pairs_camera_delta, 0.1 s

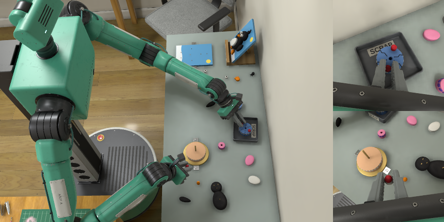R 84 223 1468, 59 -2 81, 63 63 -45, 17. L 339 53 1645, 61 72 34, -64 69 -33, 12. Base. Camera 1521, -11 -50 -86

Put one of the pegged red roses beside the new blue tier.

R: position x=+0 y=+0 z=+0 grip=-17 | L: position x=-1 y=-3 z=-6 rotation rx=-0.1 ry=+0.0 rz=-0.1 grip=-1 | base forward=+0 left=+0 turn_left=+0.0
